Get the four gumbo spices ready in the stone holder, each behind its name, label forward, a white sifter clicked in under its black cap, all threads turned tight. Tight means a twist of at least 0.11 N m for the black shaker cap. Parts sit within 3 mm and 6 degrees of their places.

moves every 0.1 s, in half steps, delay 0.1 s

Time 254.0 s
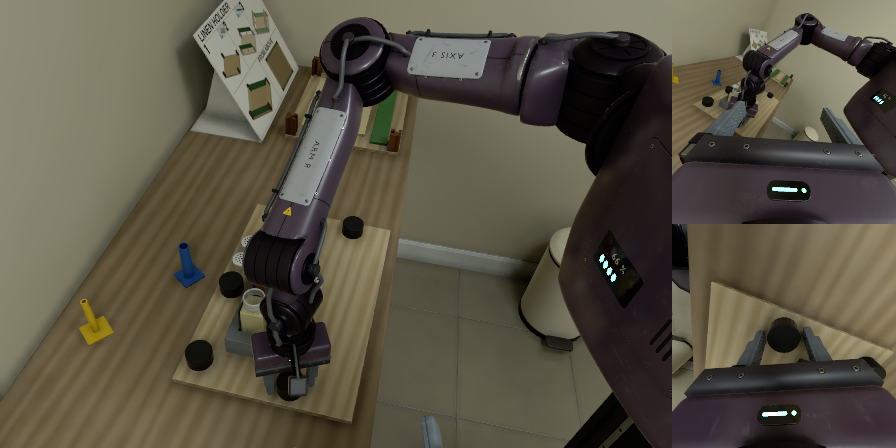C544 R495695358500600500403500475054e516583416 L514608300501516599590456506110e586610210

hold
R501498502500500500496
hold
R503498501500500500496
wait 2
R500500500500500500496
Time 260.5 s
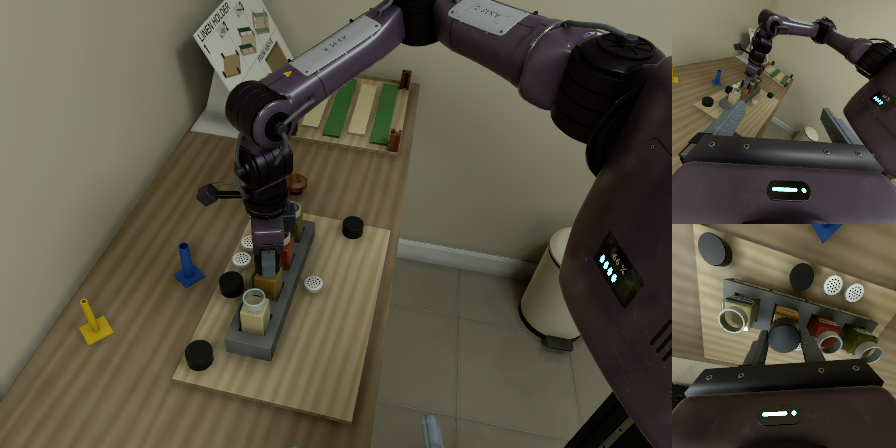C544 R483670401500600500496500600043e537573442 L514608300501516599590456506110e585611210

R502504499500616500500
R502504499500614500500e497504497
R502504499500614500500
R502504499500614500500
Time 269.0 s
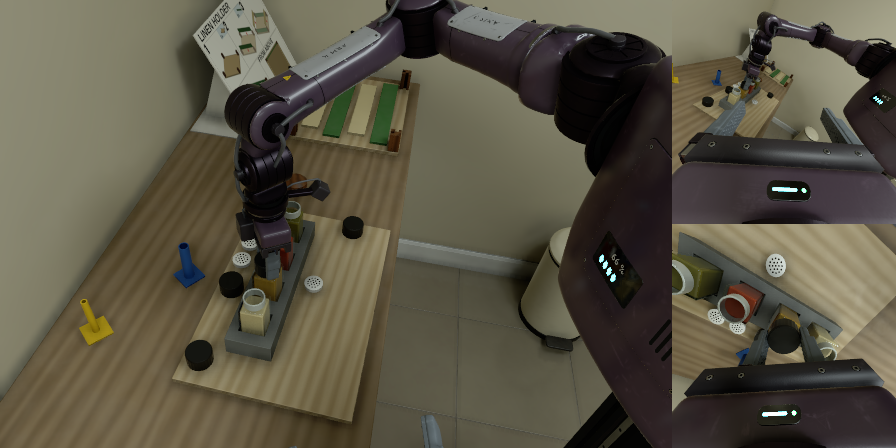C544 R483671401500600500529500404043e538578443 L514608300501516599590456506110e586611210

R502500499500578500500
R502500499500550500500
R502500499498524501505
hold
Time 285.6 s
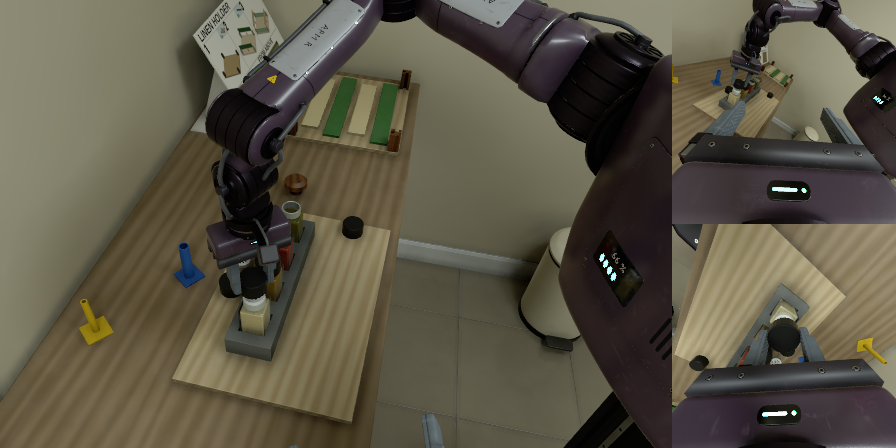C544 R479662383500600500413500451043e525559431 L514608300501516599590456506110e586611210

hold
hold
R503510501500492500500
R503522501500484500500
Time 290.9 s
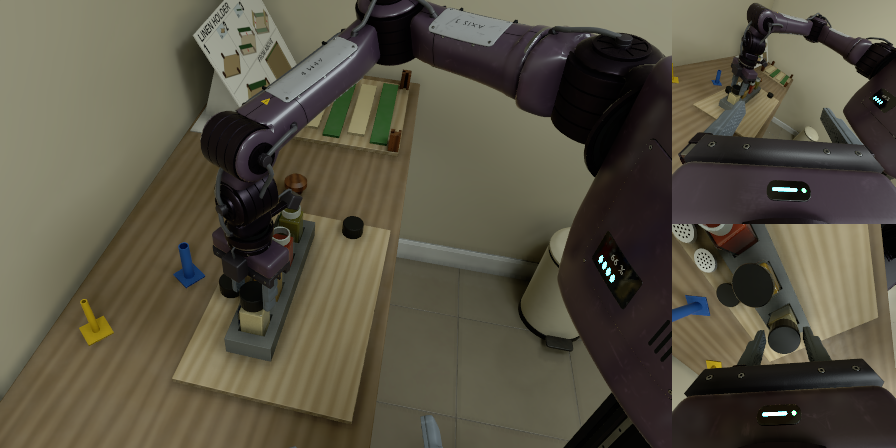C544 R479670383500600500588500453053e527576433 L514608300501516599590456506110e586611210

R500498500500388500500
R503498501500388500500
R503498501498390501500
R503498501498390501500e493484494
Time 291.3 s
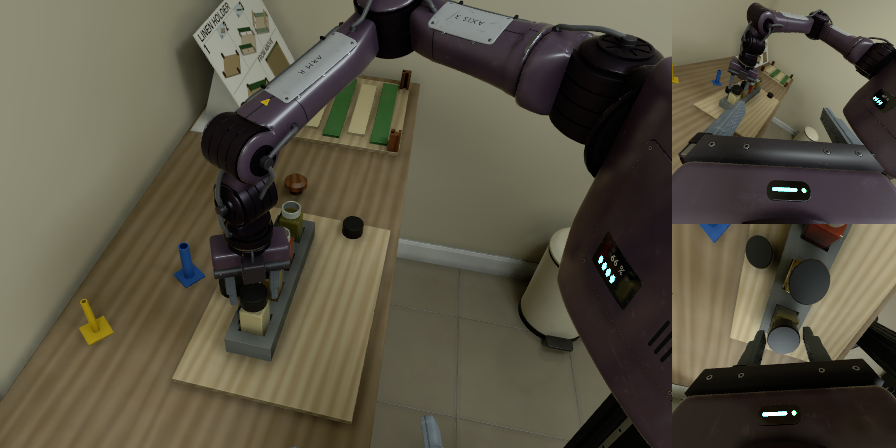C544 R479670383501600500594499535053e526573432 L514608300501516599590456506110e586611210

R503500501501388502500
R502498499501388502500
R502498499500388500500
R502498499500388500500
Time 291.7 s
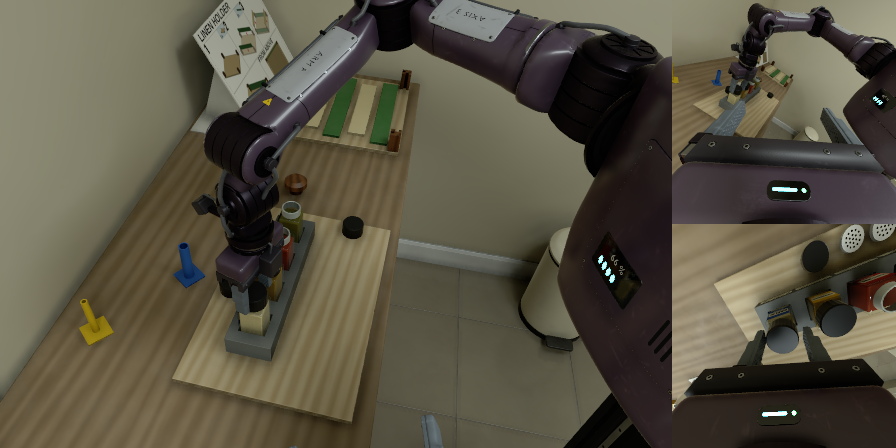C544 R479670383500600500536500593053e525570432 L514608300501516599590456506110e586611210

R502498499500390500500
R504500500500390500500
R503498501498388501500
R503498501500414500500
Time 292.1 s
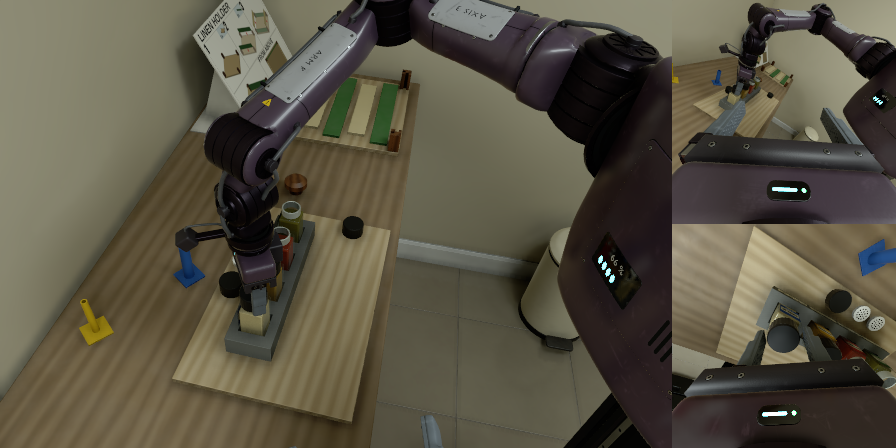C544 R479671383500600500454500589053e524567431 L514608300501516599590456506110e586611210

R503498501500460500500
hold
hold
R500500500500500500500
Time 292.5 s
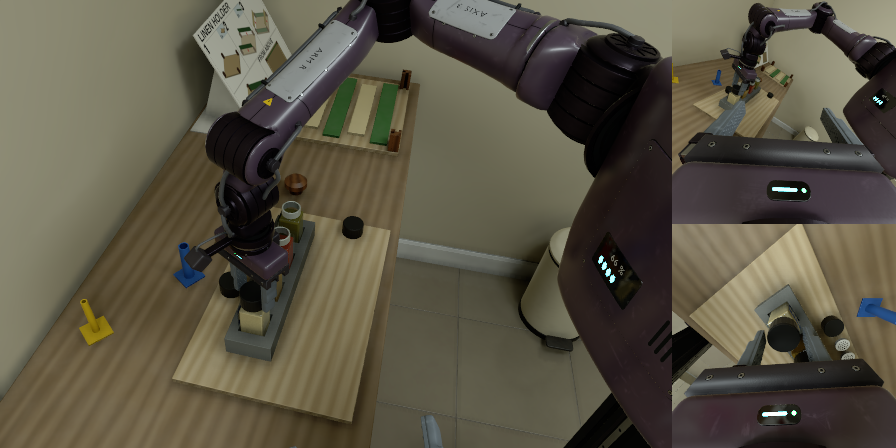C544 R479670383500600500423500564053e524566431 L514608300501516599590456506110e586611210

hold
R502498499500500500496
hold
R502498499500500500496
hold
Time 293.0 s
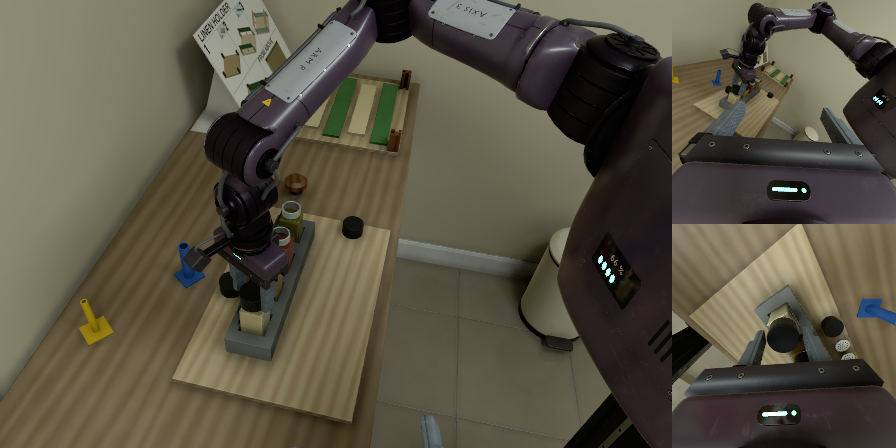C544 R479670383500600500423500564053e524566430 L514608300501516599590456506110e586611210

R503498501500500500496
hold
R503498501501500502496
hold
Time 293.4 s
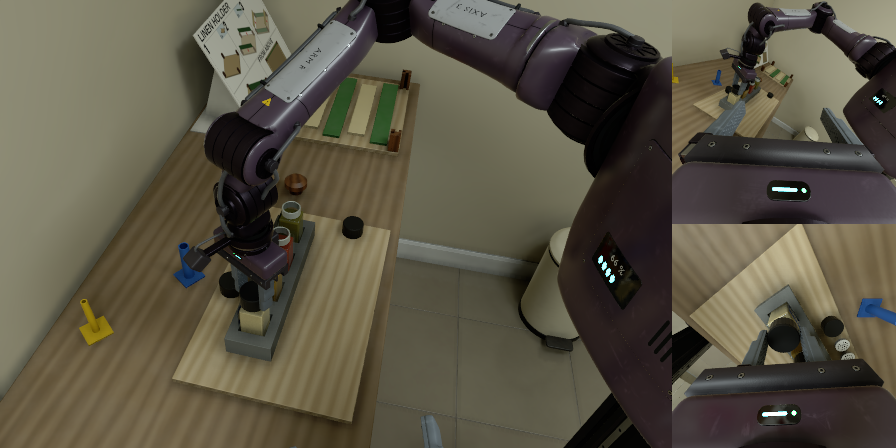C544 R479670383501600500423501564045e524566430 L514608300501516599590456506110e586611210

R503498501500500500496
hold
R502500499500526500496
R502500499500572500505e497504499
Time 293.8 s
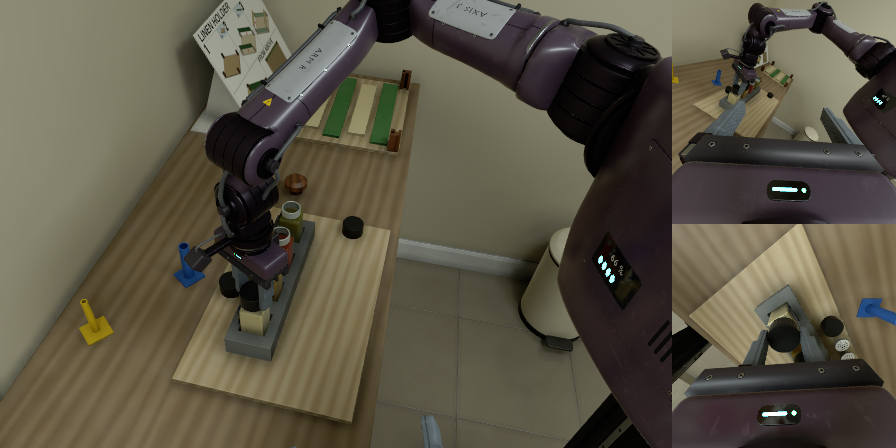C544 R479670383500600500423500564044e524566431 L514608300501516599590456506110e586611210

R502500499500604500500
R503502501500612500500
R503502501500614500500
R501502502500614500500
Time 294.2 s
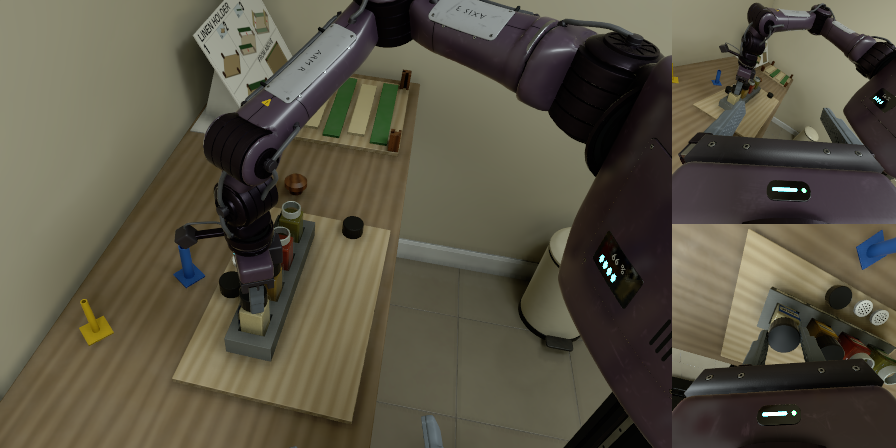C544 R479671383500600500481500598043e525569431 L514608300501516599590456506110e586611210

R501502502501614502500e500512500
R501502502501614502500
R501502502500614500500
R501502502500614500500
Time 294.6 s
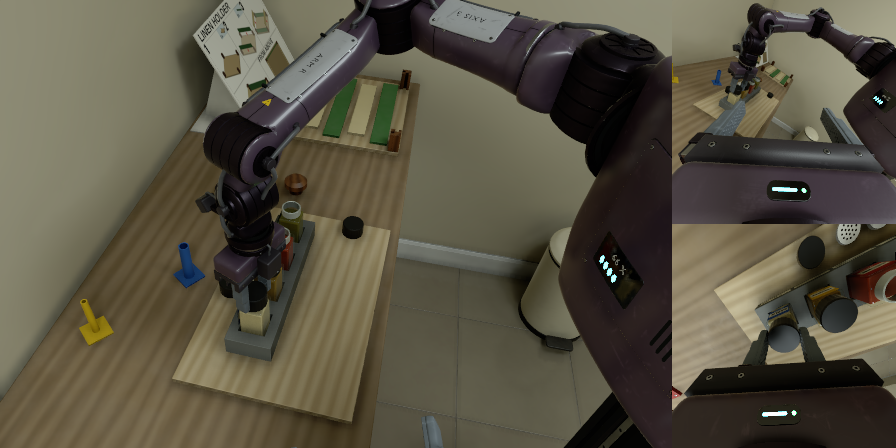C544 R479671382500600500562500578043e526572432 L514608300501516599590456506110e586611210

R503502501500612500500e499512498
R503502501500614500500
R503502501500614500500
R503502501500614500500
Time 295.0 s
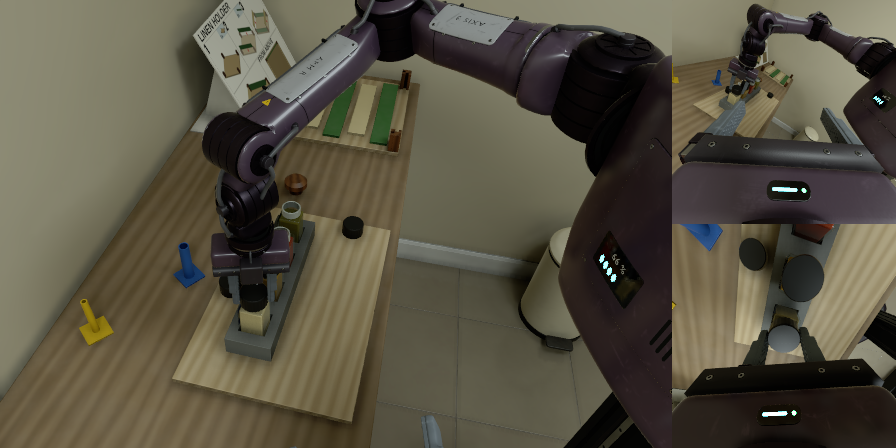C544 R479671382500600500600500503043e526575433 L514608300501516599590456506110e586611210

R503502501500614500500e499508498
R503502501500614500500
R503502501502612499500
R503502501500612500500
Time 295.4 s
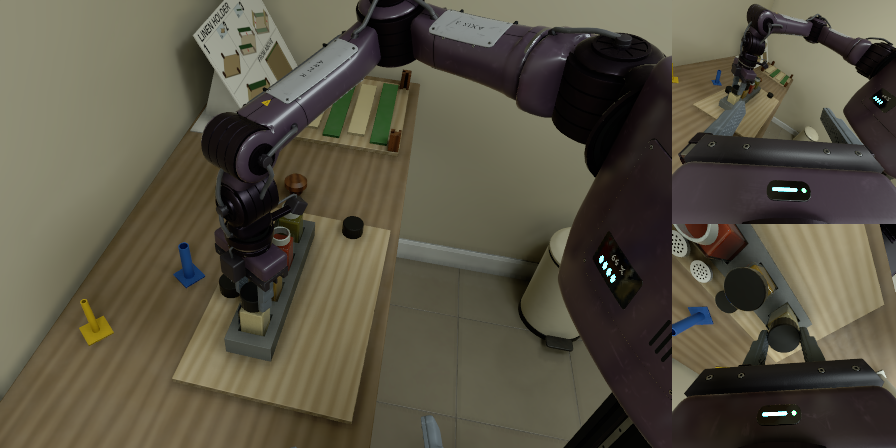C544 R479671382500600500567500426043e527577433 L514608300501516599590456506110e586611210

R503502503500600500500
R503502503500578500500
R503500503500550500500
R503500501500522500500
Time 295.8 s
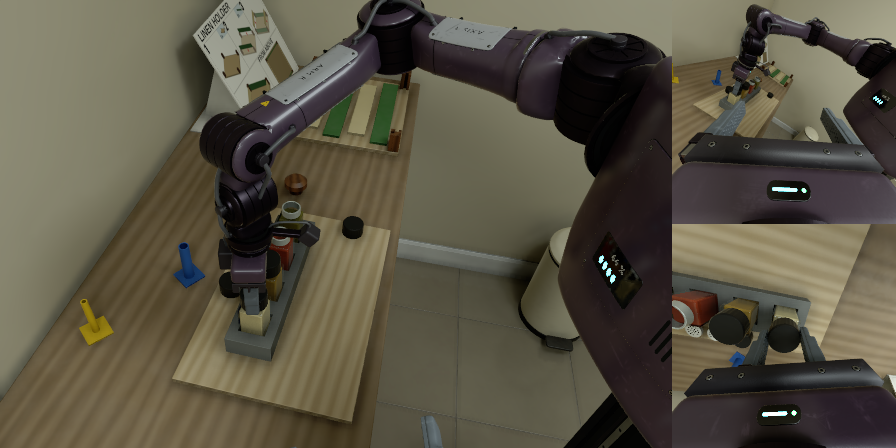C544 R479671382500600500501500400044e528580433 L514608300501516599590456506110e586611210

hold
hold
R504500500500502500510
hold
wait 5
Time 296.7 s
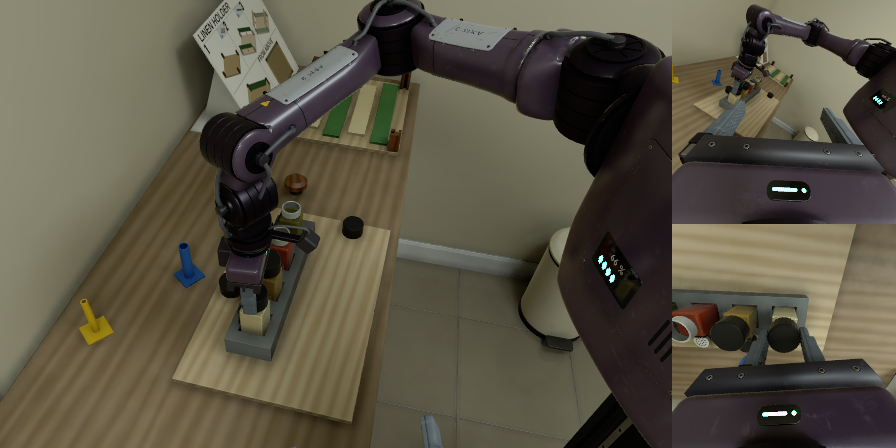C544 R479671382500600500492500400043e528581433 L514608300501516599590456506110e586611210

R503500501
R501494502
R497466503e496476500
R491438510500498500500e494456501
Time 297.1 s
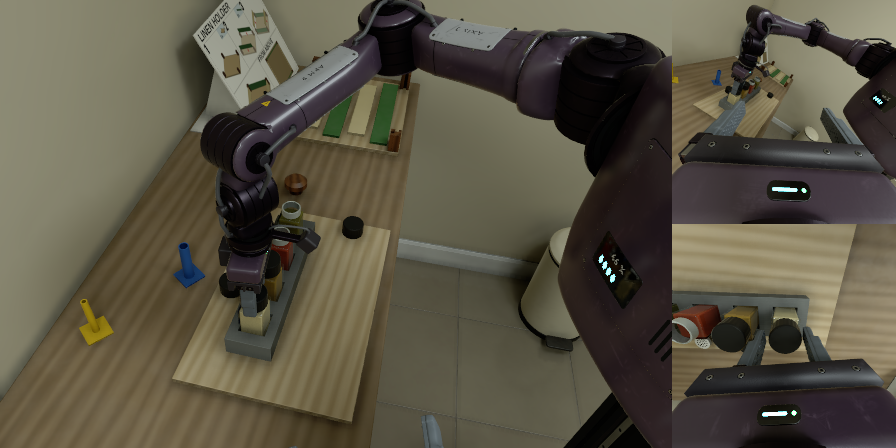C544 R479671383500600500492500400053e528581434 L514608300501516599590456506110e586611210

R478434529500490500500e497446503
R465448550500480500500e497444499 Le495504502
R454480566500474500500e495456493
R452512571500472500500e492482491
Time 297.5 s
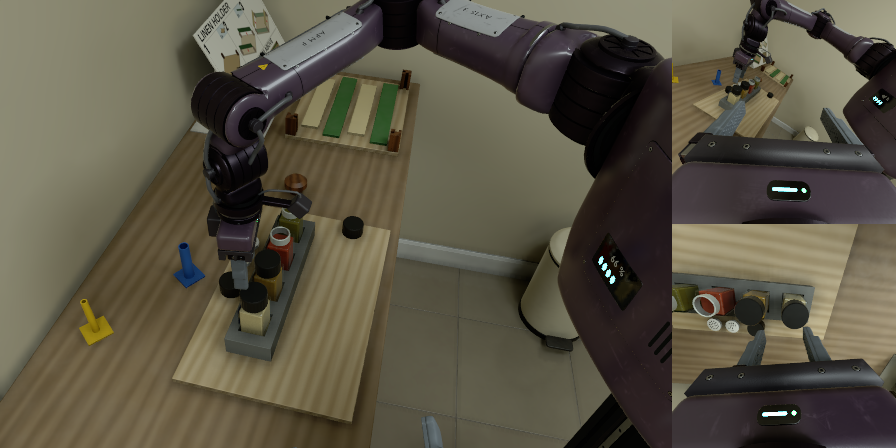C544 R474659389500600500499500400053e528570435 L514608300501516599590456506110e586611211

R461538571500472500500e492504491 Le496496500
R473554568501472502500
R487564565501472502500
R497566563501472502500
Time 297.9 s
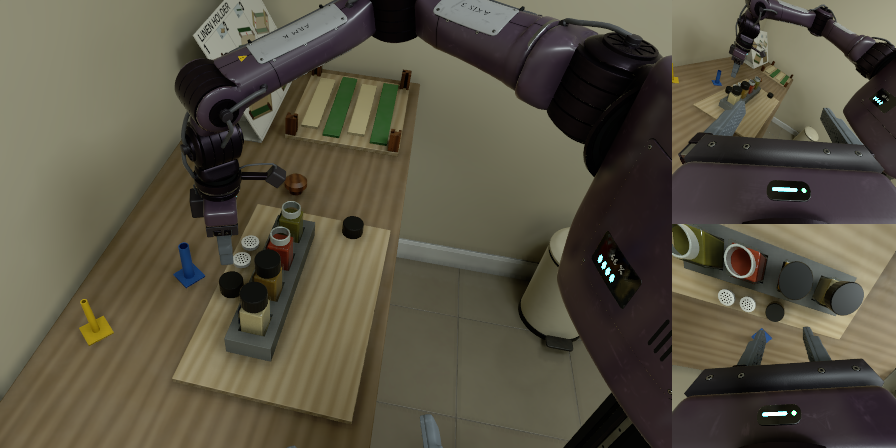C544 R465666404500600499521499402053e527568434 L513608300501516599590456506110e586611210

R506566563501472502500
R514564562501474502500
R517554554500480500500
R516540541500486500500
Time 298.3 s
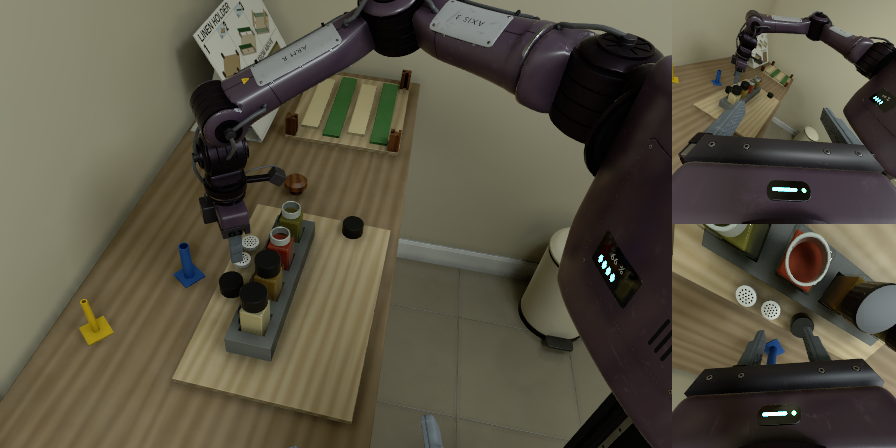C544 R465681418500600500541500409053e528574435 L514608300501516599590456506110e586611210

R511522521
R505508507
R502500499
hold
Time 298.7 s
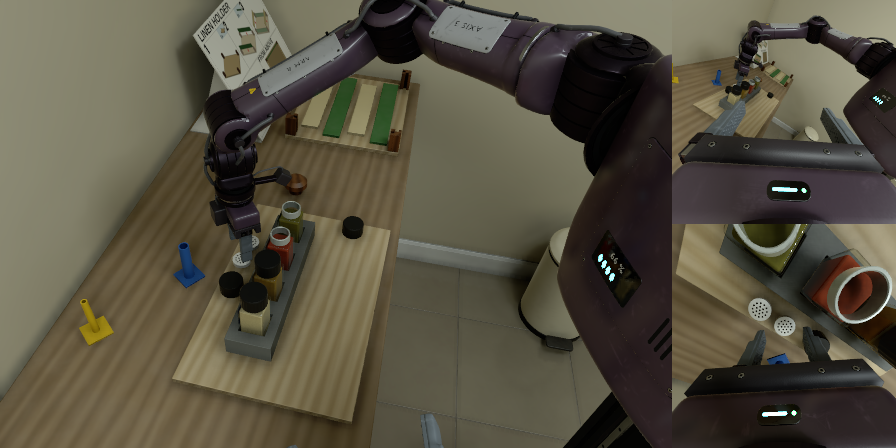C544 R467687424500600499547499412053e529576435 L514608300501516599590456506110e586611210

hold
hold
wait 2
R503498497
hold
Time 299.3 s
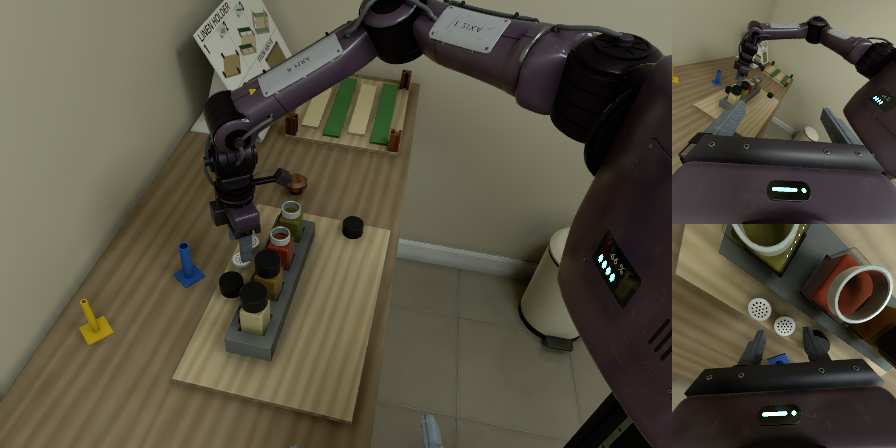C544 R467687424500600500546499411053e529576435 L514608300501516599590456506110e586611210

hold
hold
R504516498
R504534498
R502534499
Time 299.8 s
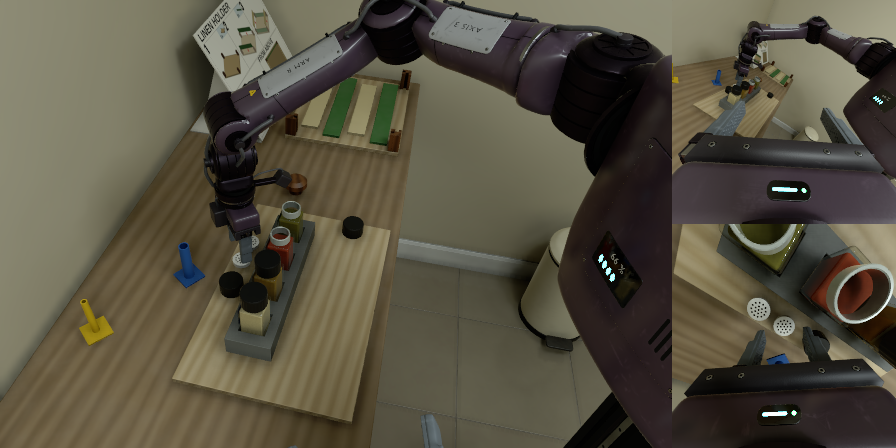C544 R467689424500600499546499411053e529577435 L514608300501516599590456506110e586611210

R502526499
R504516498
hold
hold
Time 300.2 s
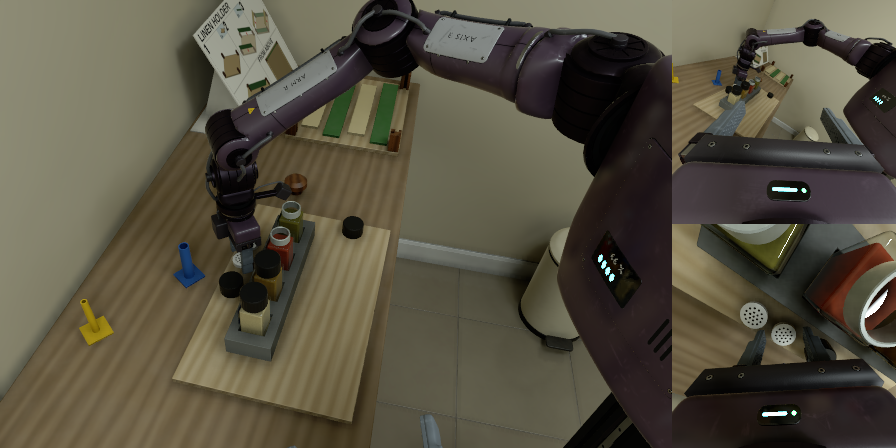C544 R467695424500600500546499411053e527581433 L513608300501516599590456506110e586611210

R502498499
hold
hold
R504498498501500502460
R504498498501500502460
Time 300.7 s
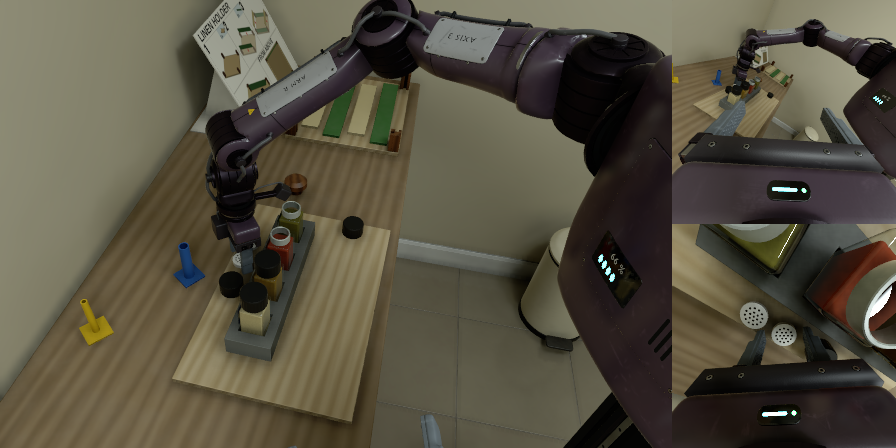C544 R467695424500600500546500411053e527581432 L514608300501516599590456506110e586611210

R502498499500500500460
hold
hold
R502498499502500499460
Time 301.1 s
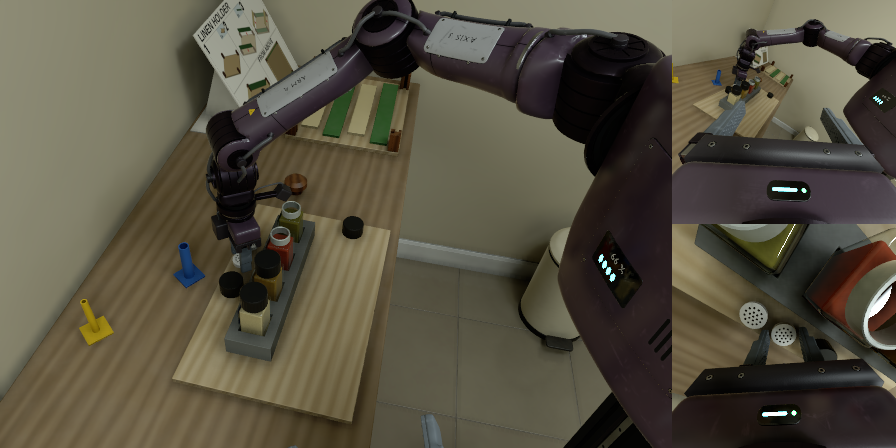C544 R467695424500600500546500411035e527581433 L514608300501516599590456506110e586611210

R504496500500500500490
R504496498500500500490
R502492499500498500490
R502466504501488502500
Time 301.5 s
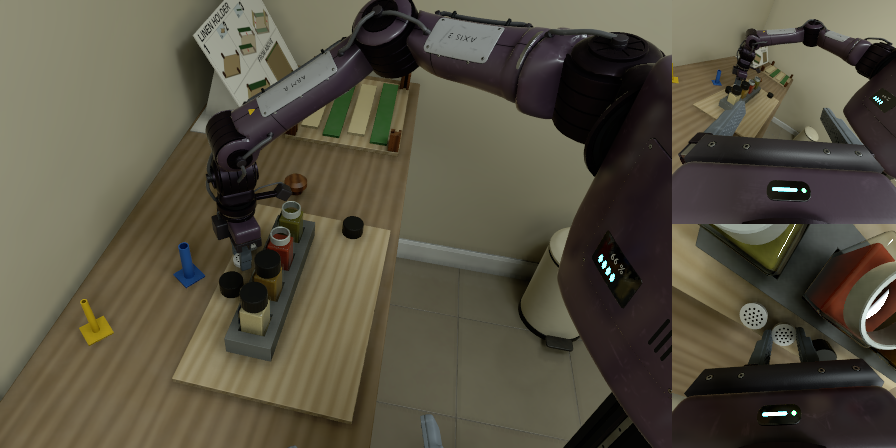C544 R467695424500600500547500412034e527581433 L514608300501516599590456506110e586611210

R505434507501472502500
R512412512500454500500
R521406519499438498500e527446527
R536410522499432498500
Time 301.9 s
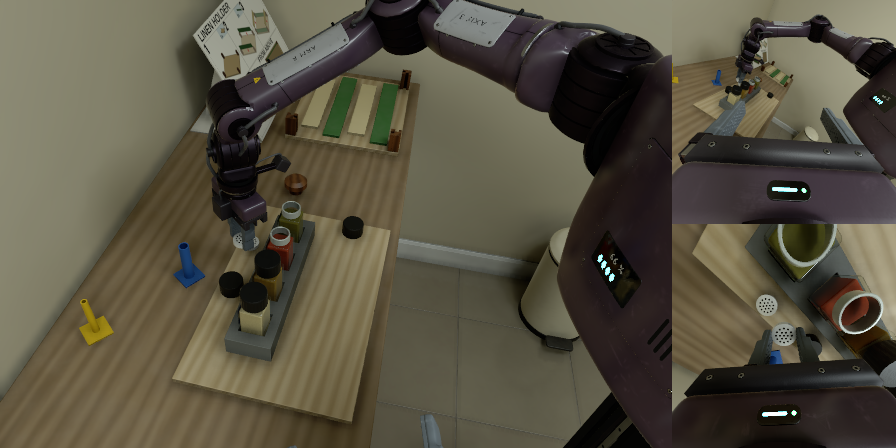C544 R469681426499600500568500427034e531574438 L514608300501516599590456506110e586611210

R552420523502430499500
R569438529502430499500
R577456532499432498500
R572478530499448498500
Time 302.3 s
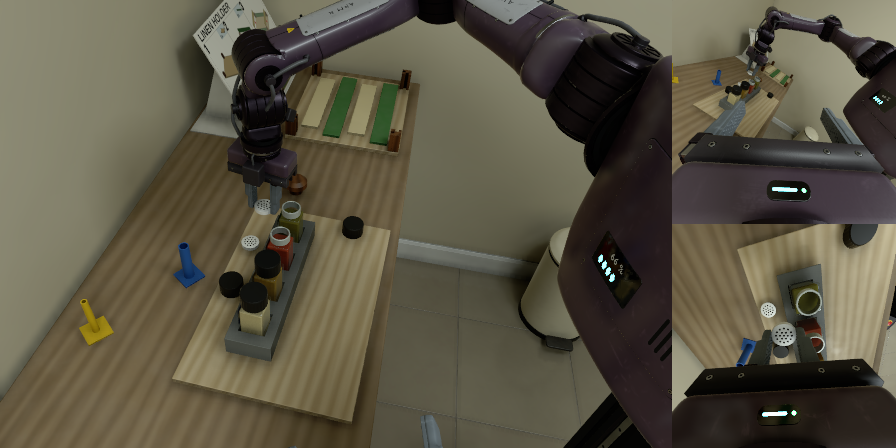C544 R481665432499600500596501472034e545566448 L514608300501516599590456506110e586611210

R558494523502464499500
R534500513502482499500
R513502505500494500500
hold
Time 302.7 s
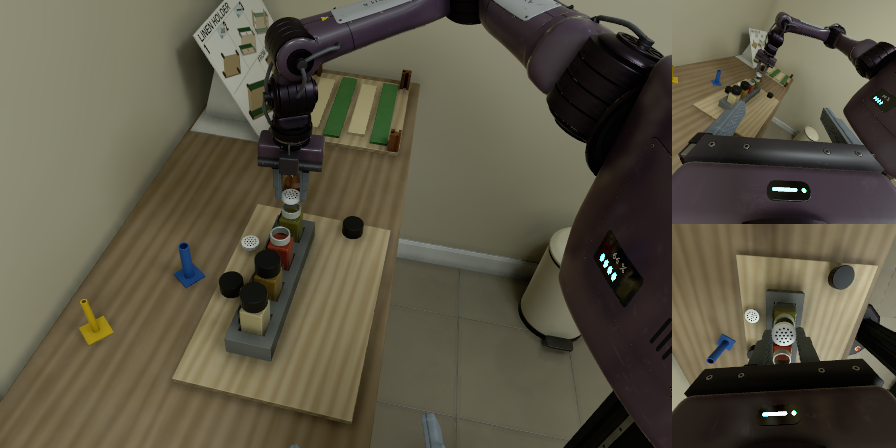C544 R490664437500600500600500495034e557568453 L514608300501516599590456506110e585611210

hold
hold
hold
R504510498
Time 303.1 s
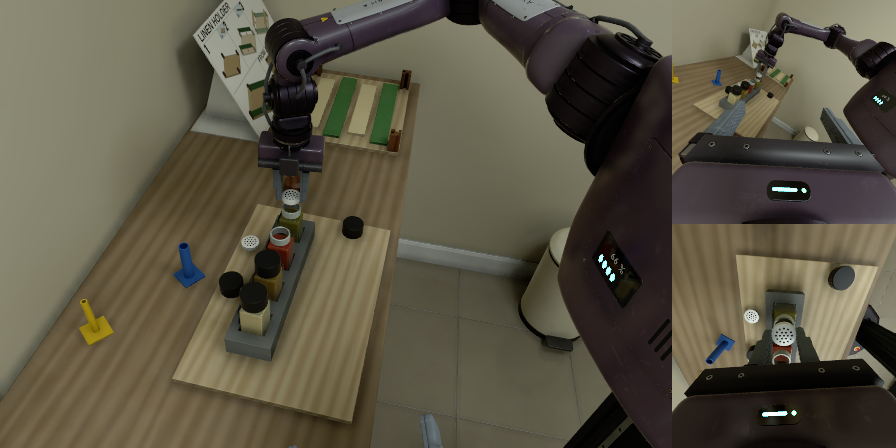C544 R491664437500600500600500495034e558569454 L514608300501516599590456506110e586611210

R503522497
R501524497
R502518499
R502514499
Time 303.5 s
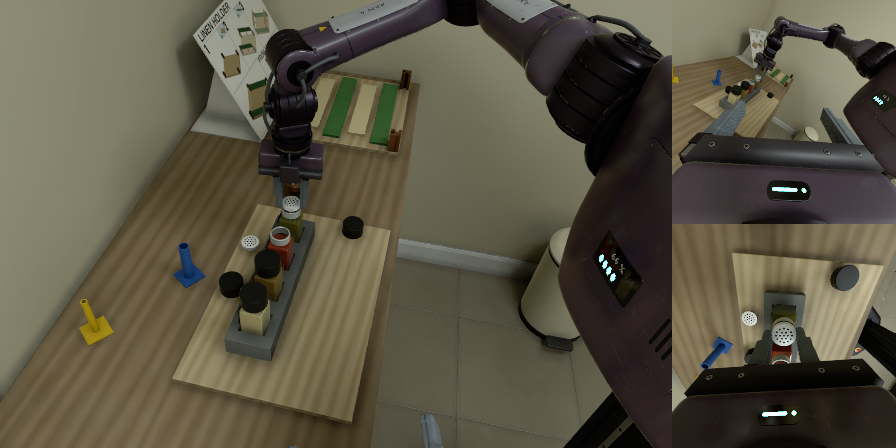C544 R491669436500600500600500495034e556569453 L514608300501516599590456506110e586611210

R504514498
R504516500
R504514500
R503498501
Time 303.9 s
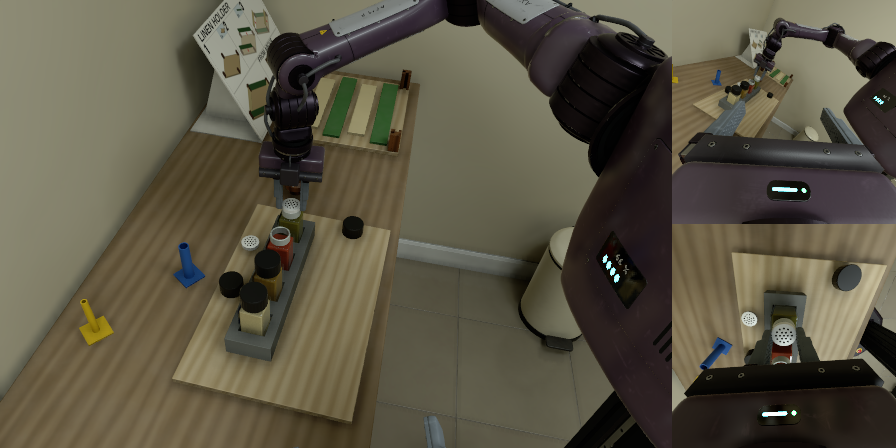C544 R491669436499600500600501495034e556569453 L514608300501516599590457506110e585611210

R503484501
R502482499
R504486498
hold
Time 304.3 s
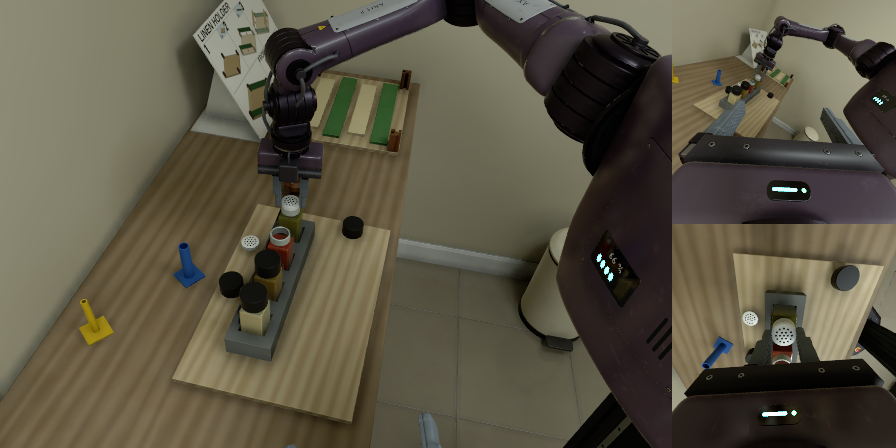C544 R490668437500600500600500495034e557569453 L513608300501516599590456506110e585611210

hold
hold
hold
hold
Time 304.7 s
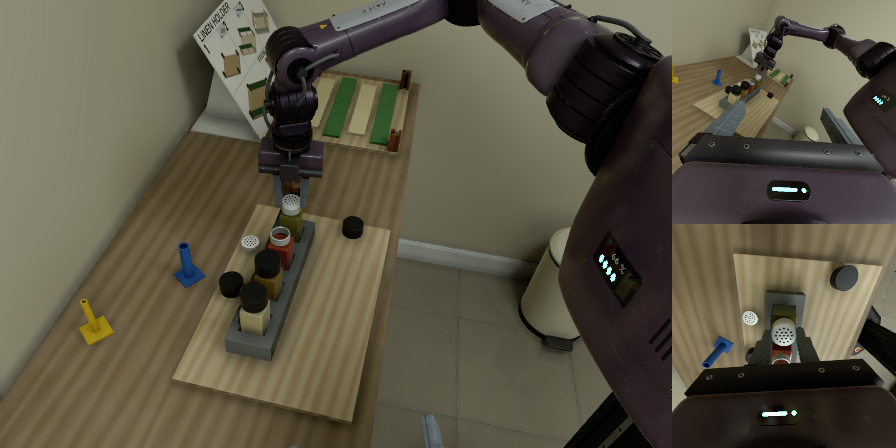C544 R491667437500600500600500495034e557569453 L514608300501516599590456506110e586611210

hold
hold
R504506498
R501512497
R502508499
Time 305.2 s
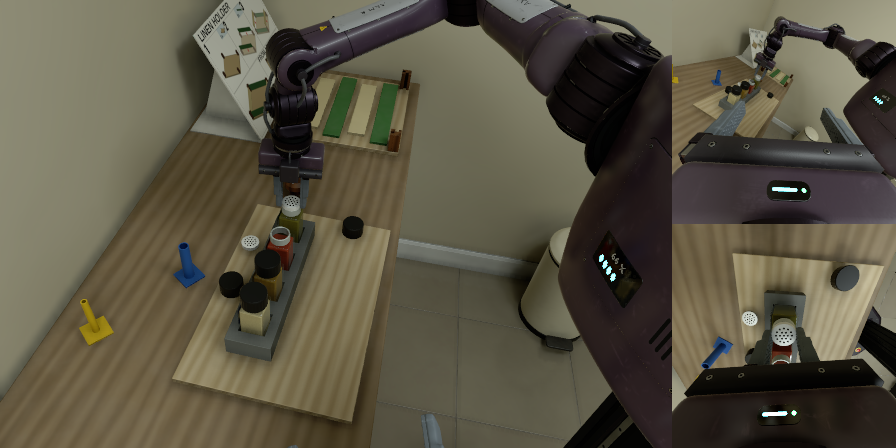C544 R491668437500600500600500495034e557569453 L514608300501516599590456506110e586611210

R502500499
hold
hold
R504498498500500500521
hold
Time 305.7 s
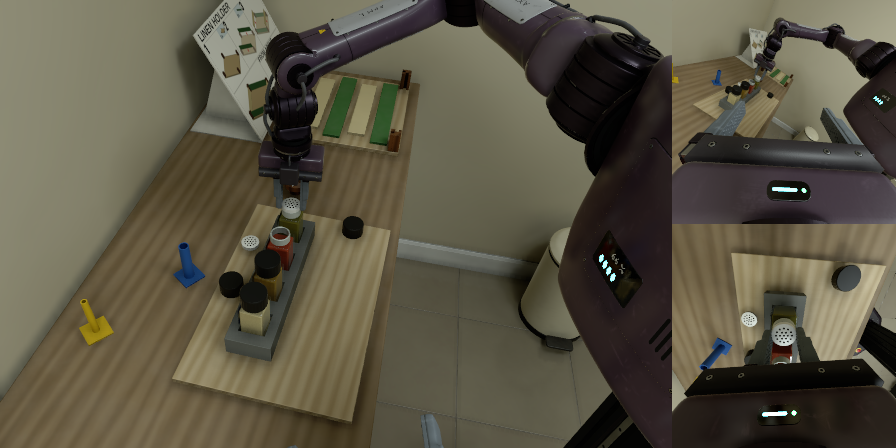C544 R491669437500600500600500495034e556569453 L514608300501516599590456506110e586611210

hold
hold
hold
hold
R505482502500486500500
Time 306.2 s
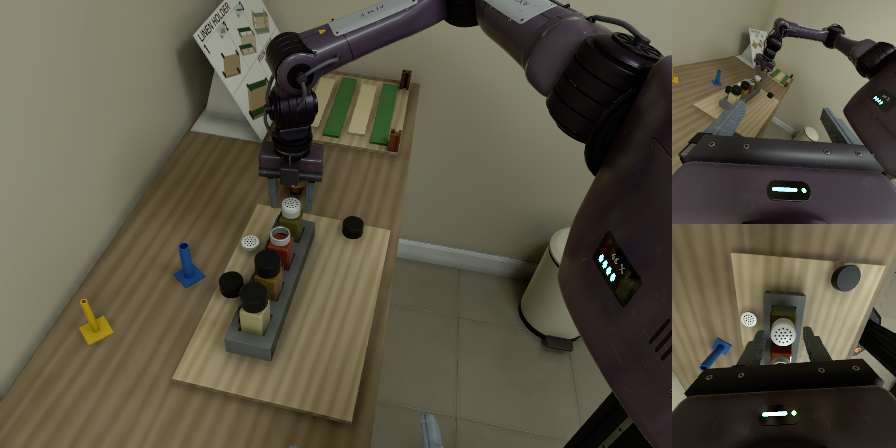C544 R491669437500600500600500495055e556569453 L514608300501516599590456506110e586611210

R514452507500462500500
R533448516500438500500
R557474525500420500500
R572506530500408500500
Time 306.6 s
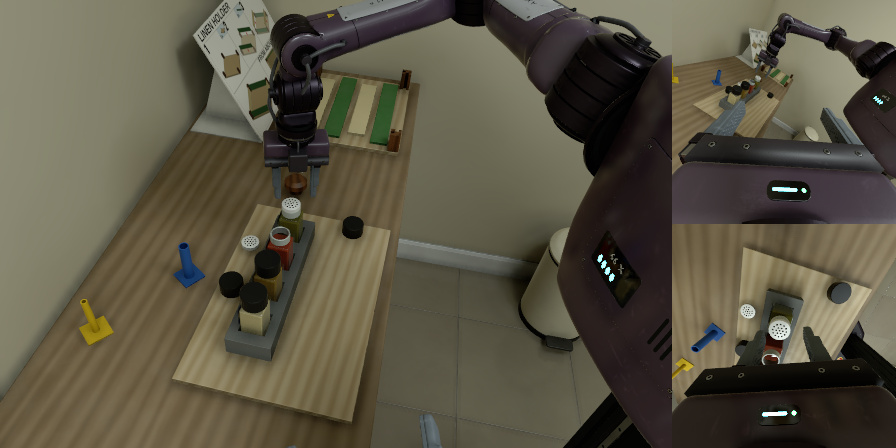C544 R494662439500600500598500522055e562570455 L513608300501516599590456506110e586611210

R575530526500404500500
R569544522500404500500
R563550520502404499500
R561556519500404500500
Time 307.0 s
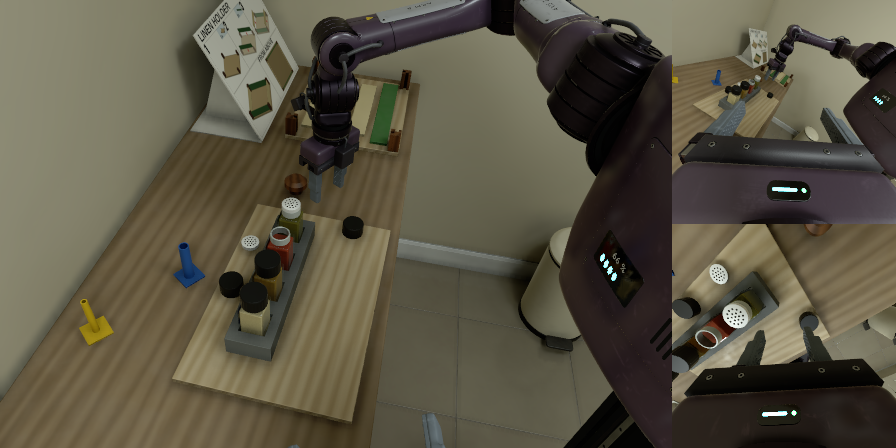C544 R509667445500600500560500580055e577574457 L514608300501516599590456506110e585611210

R557562516500404500500
R548562514501416502500
R530556509501438502500
R517542504500460500500
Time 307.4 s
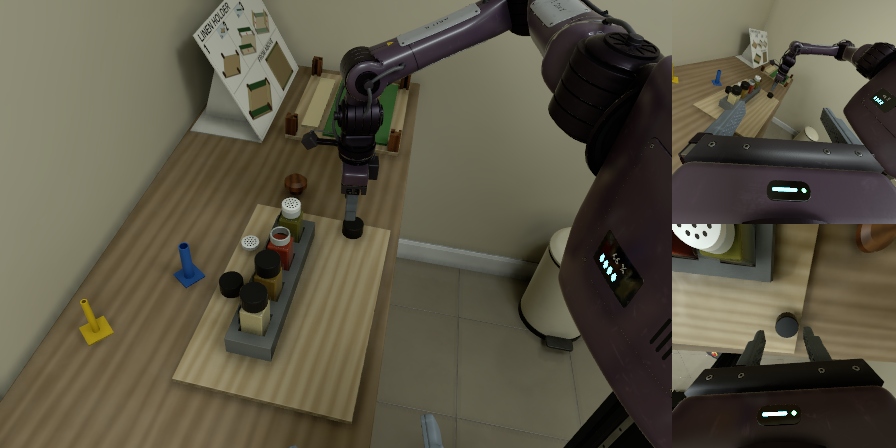C544 R520681449500600500495500600055e583573457 L514608300501516599590456506110e585611210

R506522499
R502506499500496500500
hold
hold
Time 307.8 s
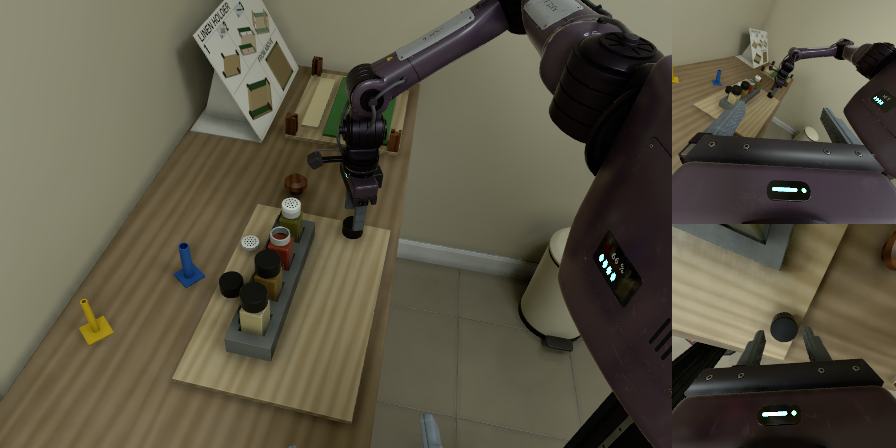C544 R522687450500600500477500597055e581572457 L513608300501516599590456506110e585611210

R504514498
R502532499
R500534500
R501526497
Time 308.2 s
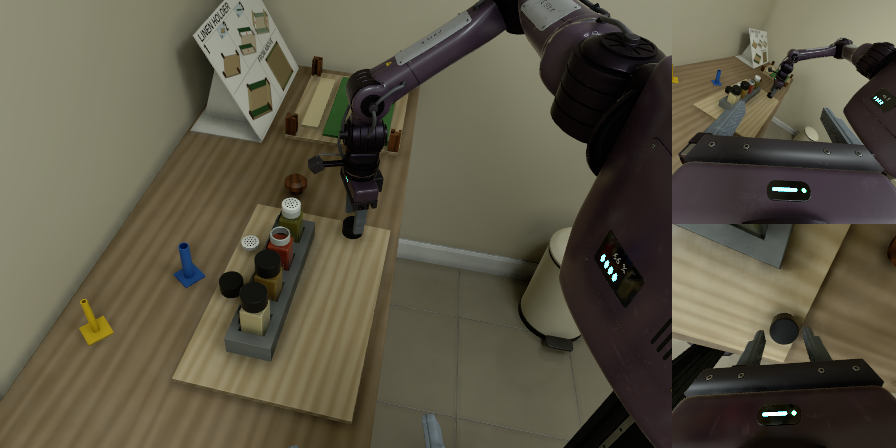C544 R523691450500600500477500597055e578572457 L514608300501516599590456506110e585611210

R504516498
Re487496501
R504500498
R501498497
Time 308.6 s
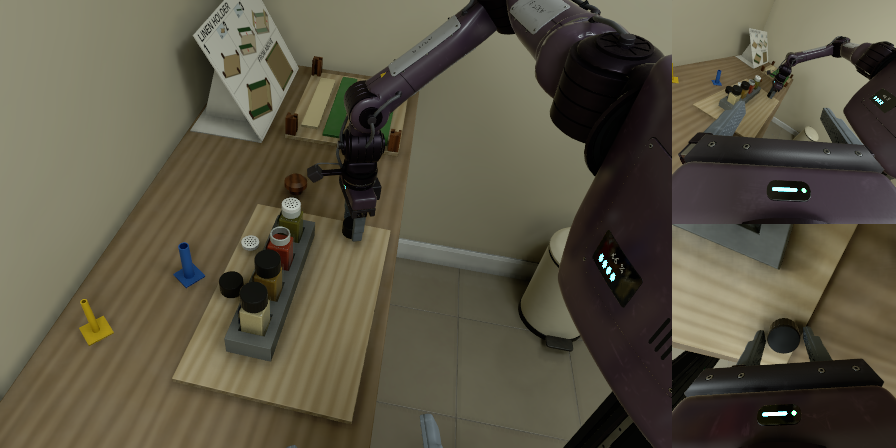C544 R523695450500600500477500597055e574572457 L514608300501516599590456506110e585611210

hold
hold
R502498499501500502496
hold
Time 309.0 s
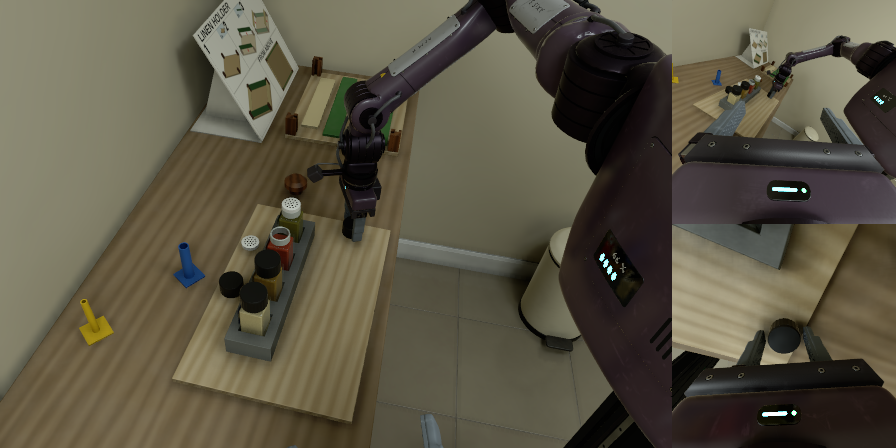C544 R522695450500600500477500597055e574572457 L514608300501516599590456506110e585611210

R504498498500500500496
hold
R501498497500500500496
hold
R502498499500500500496
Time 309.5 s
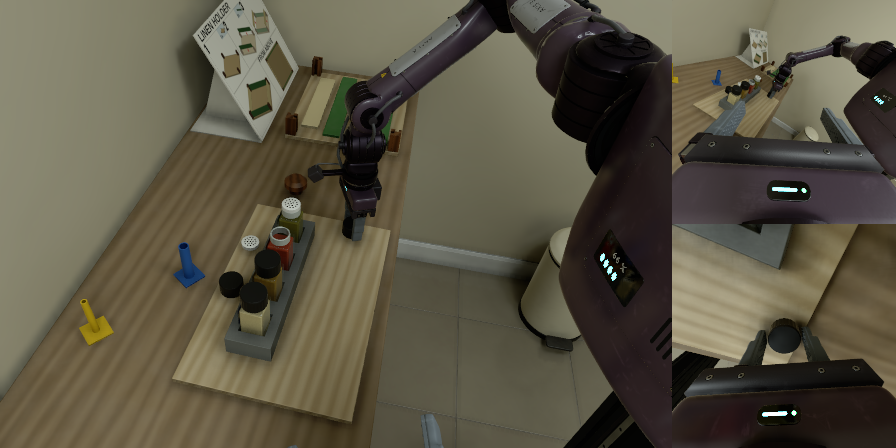C544 R522695449500600500477500597051e574572457 L514608300501516599590456506110e585611210

hold
R502498499500500500496
hold
R502498499500500500496
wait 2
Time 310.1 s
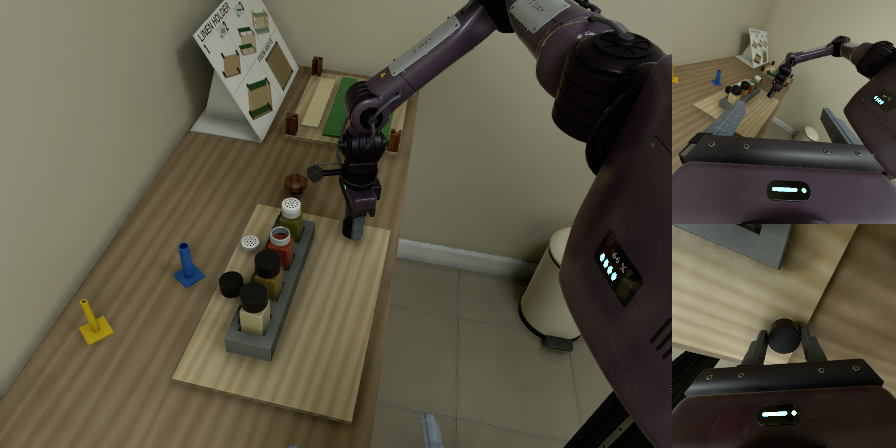C544 R522695450500600500477500597047e574572457 L514608300501516599590456506110e585611210

R502498499500500500496
hold
R503498497501500502496
hold
R504498498500500500505
